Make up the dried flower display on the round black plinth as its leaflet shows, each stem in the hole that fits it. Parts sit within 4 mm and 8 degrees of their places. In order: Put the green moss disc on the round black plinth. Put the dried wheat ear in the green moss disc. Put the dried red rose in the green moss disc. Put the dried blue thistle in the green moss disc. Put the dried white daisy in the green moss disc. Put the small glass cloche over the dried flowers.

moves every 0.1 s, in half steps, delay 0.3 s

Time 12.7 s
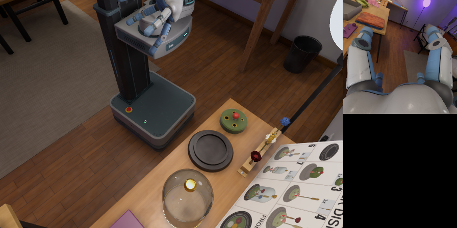C555 R474602405421529446458538583161t500407658i593500658m500593658r407500658e521549491

hold
B501500497
B504500489
B509500477
B514500466
R500500498 B517499456
B520499447
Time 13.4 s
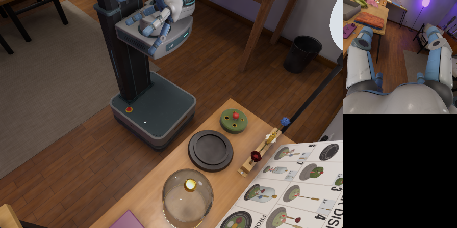C555 R473602404420529448460538583161t500407658i593500658m500593658r407500658e521549490

R498500500 B524499440
B527498434
B529498427
B530498425
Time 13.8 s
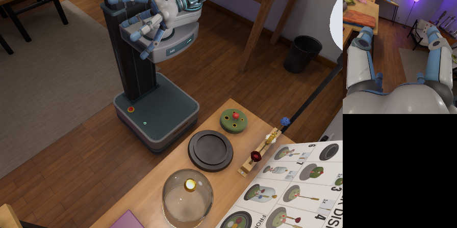C555 R467602399413529460472538588161t500407658i593500658m500593658r407500658e526549478

B531498424
B531498423
B531498424
R498500500 B529498426
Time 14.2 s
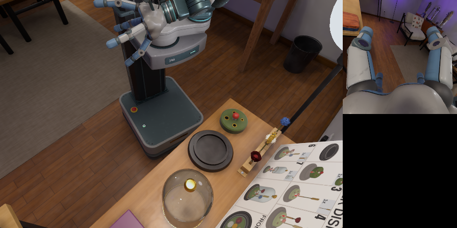C555 R456602392406529480492538592161t500407658i593500658m500593658r407500658e532549457

B527498431
B525498438
B523498446
B519499454
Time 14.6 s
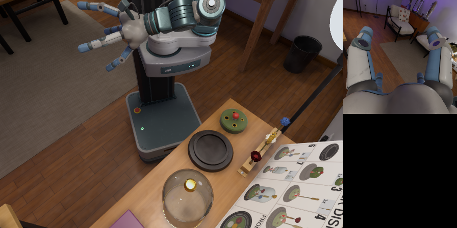C555 R444602388404529503514538592161t500407658i593500658m500593658r407500658e532549434

R500500500 B515499464
B511499473
B507499483
R502500499
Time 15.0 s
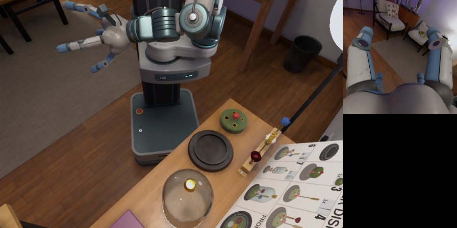C555 R435602387406529518529538588161t500407658i593500658m500593658r407500658e529549417

hold
hold
hold
E503500
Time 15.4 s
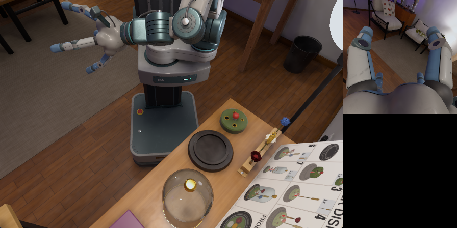C555 R432602387407529522532538587161t500407658i593500658m500593658r407500658e527549411

E521503
E552508
E584513
E603516
E604516
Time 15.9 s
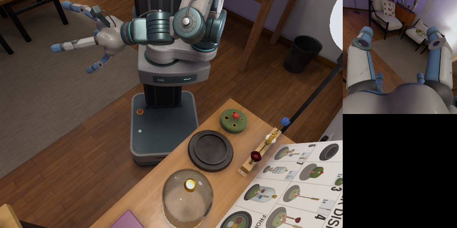C555 R432602387407529522532538587161t500407658i593500658m500593658r407500658e527549411

E585513
E553508
hold
hold
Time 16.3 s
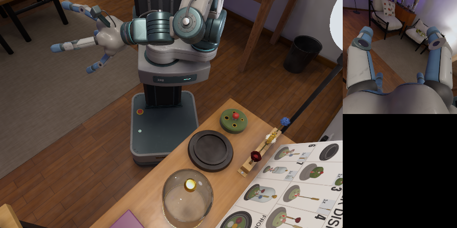C555 R432602387407529522532538587161t500407658i593500658m500593658r407500658e527549411

hold
hold
hold
hold
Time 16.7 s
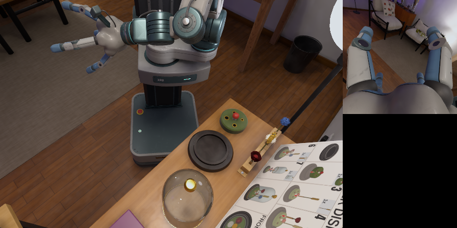C555 R432602387407529522532538587161t500407658i593500658m500593658r407500658e527549411

R522510495508496494500t500507500i493500500m500493500r507500500
R547520488521492487500t500512500i488500500m500488500r512500500
R569528483533486477500t500511500i489500500m500489500r511500500
R577534479541480470500t500511499i489500499m500490499r510500499
R577534481545476466500t500511500i489500500m500489500r511500500
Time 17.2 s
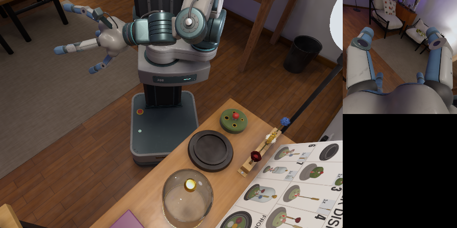C555 R435604386407531521531533589160t500411658i590500658m500590658r410500658e528549412

R573532481548474464500t500511500i489500500m500489500r511500500
R569528483548472464500t500512500i489500500m500488500r512500500
R565526485546468464500t500511500i489500500m500489500r511500500
R563524487543466466500t500511500i489500500m500489500r511500500
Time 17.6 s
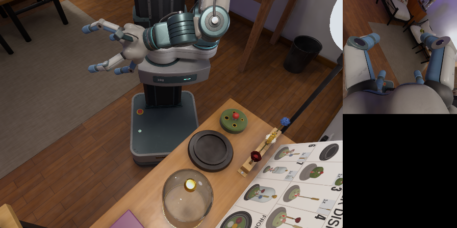C555 R451611382412544519520499598131t500426658i575500658m500576658r424500658e531549415

R559522488541464466500t500512500i489500500m500489500r511500500
R557520488541462466500t500512500i489500500m500489500r511500500
R557518488539460466500t500512500i489500500m500489500r511500500
R555518488537458468500t500512500i488500500m500488500r512500500
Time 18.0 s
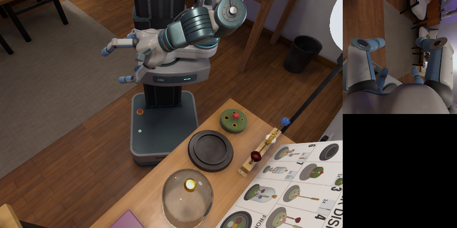C555 R465617379421559516493465594104t500440658i563500658m500563658r437500658e533548419

R553518488535454467500t500512500i488500500m500488500r512500500
R552516490533452469500t500513500i487500500m500487500r513500500
R552516492531452469500t500513500i487500500m500487500r513500500
R552516492529452471500t500511500i487500500m500487500r513500500
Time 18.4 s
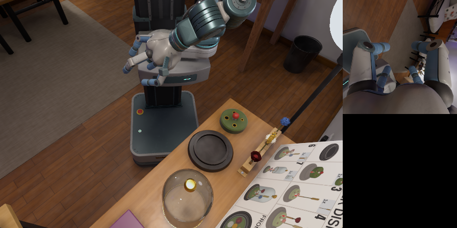C555 R477621376432572512457447573076t500455658i549500658m500549658r450500658e534548424

R550516492525450471500t500506500i488500500m500488500r512500500
R550516492523448471500t500504498i494500498m500494498r506500498
R550514492523446473500t500511496i484500494m500484494r516500494
R550514492521444475500t500501500i498500500m500498500r502500500
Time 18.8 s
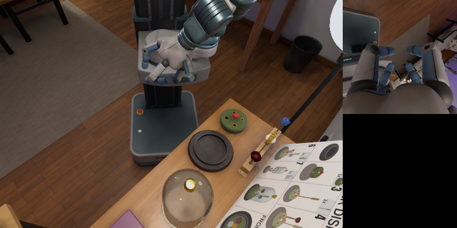C555 R489625374445583508425447539045t500470658i534500658m500534658r466500658e533547429

R550516492517444475500t500497501
R550516494515444475500
R552514492513442475500
R554514492511440476500
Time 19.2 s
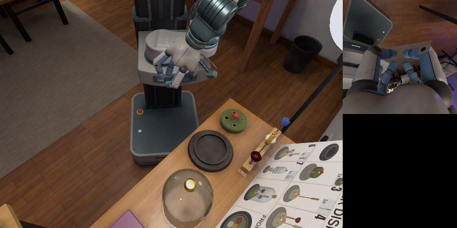C555 R500628373460591503409460497030t500476656i524500656m500524656r476500656e532548434

R554516494507440476500
R554516492505440476500
R556516492503440478500e509500516
R558516492501440480500
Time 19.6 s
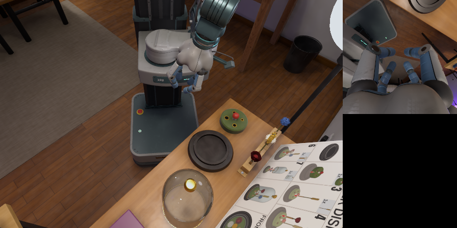C555 R512632371475597497414477454038t500472657i528500658m500528658r472500658e532548439

R562518495497438480500
R564520491495438480500
R569520489493438482500
R574522491489440482500
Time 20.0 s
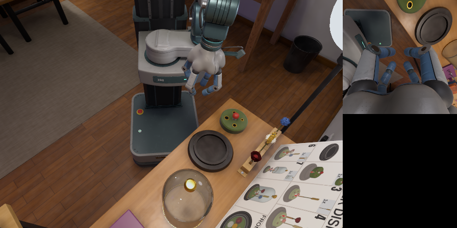C555 R525635370492599492440489421038t500472657i528500658m500528658r472500658e533548443

R578524491487440481500
R579526489487446485500
R573526489487456487500
R556522492490470490500
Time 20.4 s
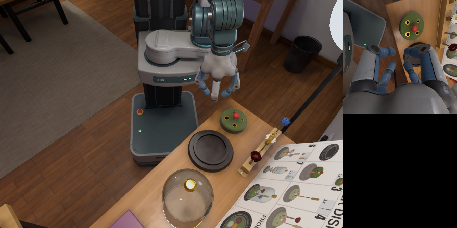C555 R540640368509599487480489403038t500472657i528500658m500528658r472500658e534549443

R536516496494482494500
R518512497496490496500
R508508496
R502504498
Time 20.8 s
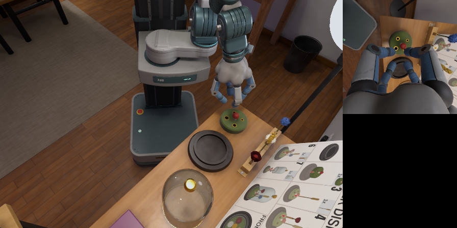C555 R554644366520597484507482402038t500472657i528500658m500528658r472500658e533548440

hold
hold
hold
R504524494
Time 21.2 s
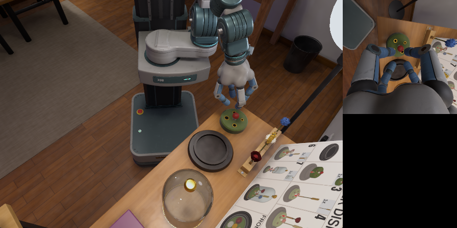C555 R556646365522596483510481402038t500472657i528500658m500528658r472500658e533548438

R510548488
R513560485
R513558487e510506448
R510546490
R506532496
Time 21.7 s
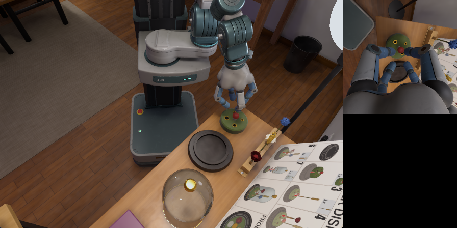C555 R557651364522596483510481402038t500472657i528500658m500528658r472500658e533548433

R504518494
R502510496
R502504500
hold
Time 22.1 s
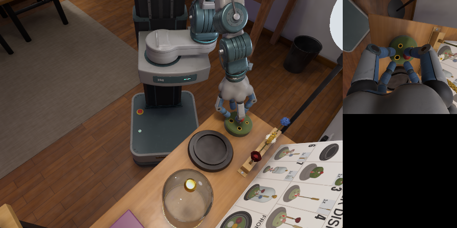C555 R559661362522596484510481402038t500472657i528500658m500528658r472500658e534549424

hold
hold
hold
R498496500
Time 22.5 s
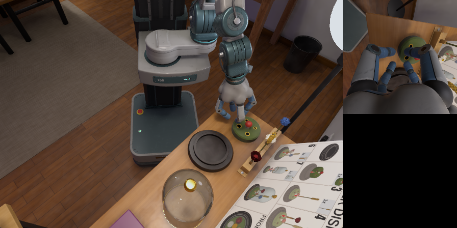C555 R559662362522596483510481402038t500472657i528500658m500528658r472500658e535549423

R494476504
R488454507
R486440511
R488438509
R490450508
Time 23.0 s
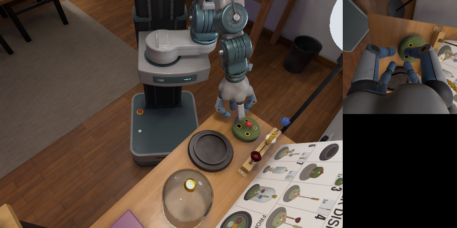C555 R558659362522596483510481402038t500472657i528500658m500528658r472500658e534549425

R492466506
R494480504
R496488502
hold
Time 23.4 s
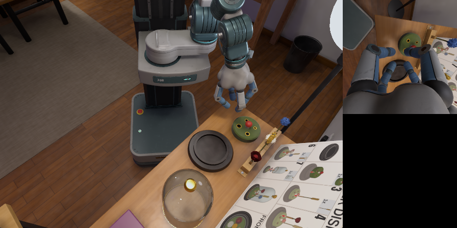C555 R556648364522596483510480402038t500472657i528500658m500528658r472500658e533548435

hold
hold
R517508487
R533518473
R546530460
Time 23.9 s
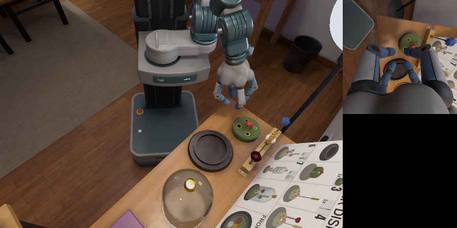C555 R555645365522596483510481402038t500472657i528500658m500528658r472500658e533548438

R552538454
R546542462
R533544473498500500500
R519538485
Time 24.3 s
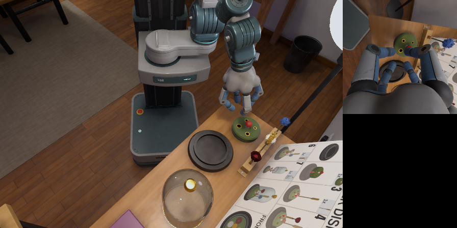C555 R561649360522596484510481402038t500472657i528500658m500528658r472500658e534548430

R510530490
R506524494
R504520498
R502514498
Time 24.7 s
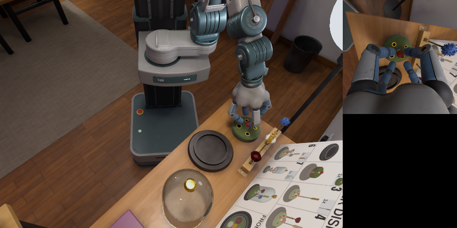C555 R569658353521596483510481402038t500472657i528500658m500528658r472500658e537550418

hold
R500502498
hold
R500500500
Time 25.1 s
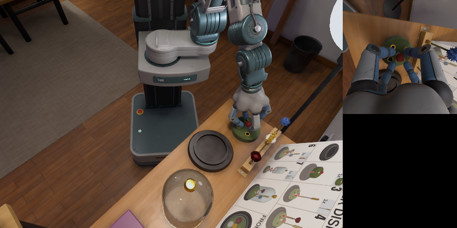C555 R570662352522596483510480402038t500472657i528500658m500528658r472500658e539551414

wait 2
Rt500504501i495500500m500495500r505500500
hold
Rt500504500i495500500m500495500r505500500
Rt500506500i495500500m500495500r505500500
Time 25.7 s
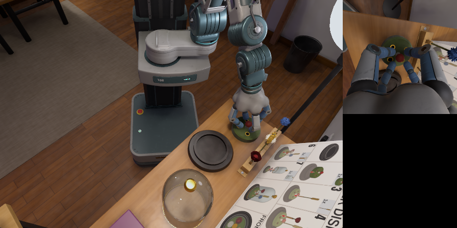C555 R570662352522596483510480402038t500472657i528500658m500528658r472500658e539551414

Rt500506500i495500500m500495500r505500500
Rt500505500i495500500m500495500r505500500
Rt500506500i494500500m500494500r505500500
Rt500504498i495500498m500495498r505500498
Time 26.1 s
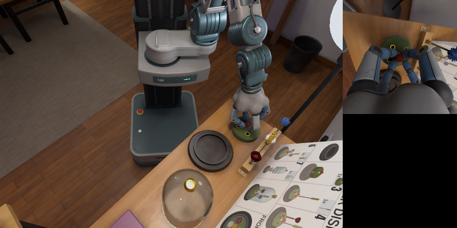C555 R570662352522596483510480402027t500477658i523500658m500523658r477500658e539551414

Rt500509495i487500493m500487493r512500493
Rt500513492i480500488m500480488r520500488
Rt500514492i478500487m500478487r521500487
Ri479500488m500479488r520500489
Ri480500489
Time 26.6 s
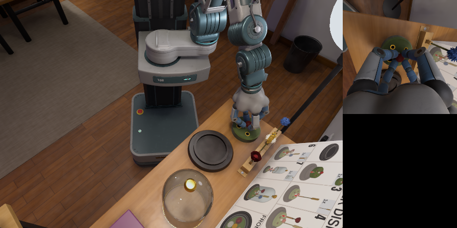C555 R570662352522596483510480402020t500481658i519500658m500519658r481500658e539551414

hold
hold
R498482500500502500500
R494464496500506500500
R477446485500514500500
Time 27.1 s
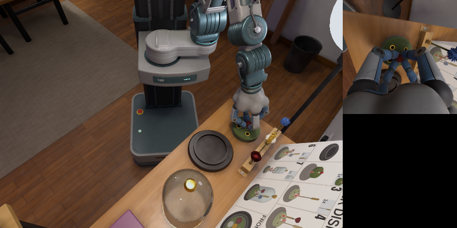C555 R570662352522596483510480402018t500482657i518500657m500519657r482500657e539551414

R457442474502524500500t500507497i488500493m500488493
R441446465502532500500
R434456461500536500500t500496504i504500504m500504504r496500504
R432470459500538500500t500497504i503500504r497500504
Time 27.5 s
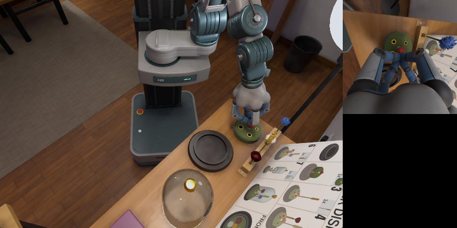C555 R566654350521596481503480402002t500489653i510500653m500510653r490500653e537550418

R430482459500538500500t500499503m500502503
R428492457500538502500t500503501i498500501m500498501r502500501
R430500459500534502500t500505500i496500501m500497501r504500501
R455504474500522500500t500505500m500496500r504500500
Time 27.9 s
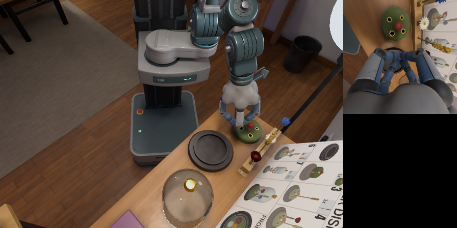C555 R552646342515596477477481405009t500486657i513500657m500514656r487500657e534548420

Rt500506500i495500500m500495500r505500500
Rt500506499i494500499m500494499r507500499
R502500500500500500500t500500499i501500499m500501500r500500499 B500500500
R514498507t500487499i513500498m500513499r487500498
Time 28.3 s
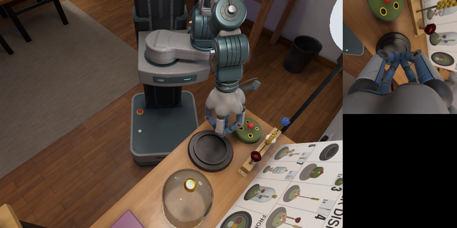C555 R541646335510596474458481411005t500489659i512500659m500512658r488500658e533549416

R531494519502500500500t500483498i516500498m500516498r483500498
R553488532504498502500m500514499r486500499
R566484539506498504500
R574482543508498504500m500503500
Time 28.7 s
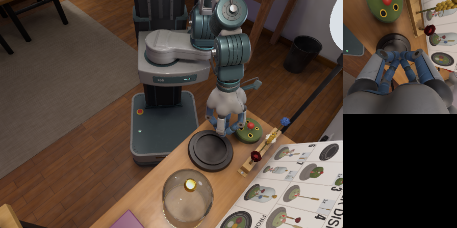C555 R543645337510596474458481411016t500483659i517500658m500517658r483500658e533549416

R574484543508498504500
R565492537506498502500
R553498528506500502500
R535504519
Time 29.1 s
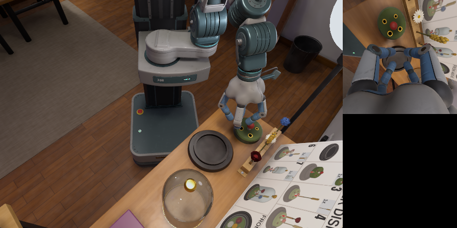C555 R557642345508597479459484410037t500472658i527500657m500528657r472500658e535548422

R522508509
R512508505
R506504502
R502502500
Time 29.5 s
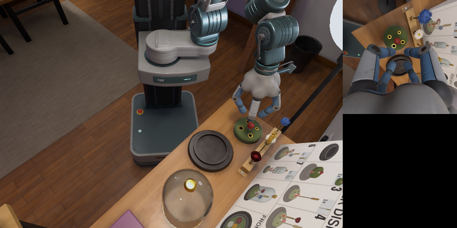C555 R566642350506598482460486410037t500472658i528500657m500528657r472500658e537549423

hold
R500500500
hold
hold
R504520502
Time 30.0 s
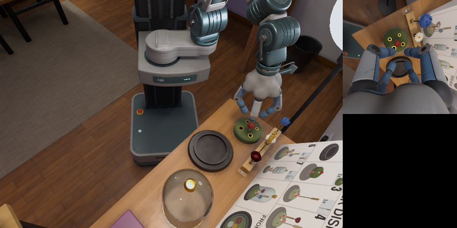C555 R568643351507598482460486409037t500472658i528500657m500528657r472500658e538549423

R510542502
R514558503
R514562503
R512558503
R510548500
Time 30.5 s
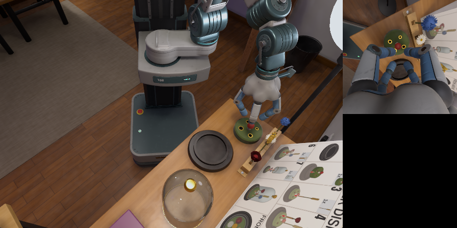C555 R569649351507598482460486409037t500472658i528500657m500528657r472500658e539549421

R504534498
R500522496
R500512498
R500508498
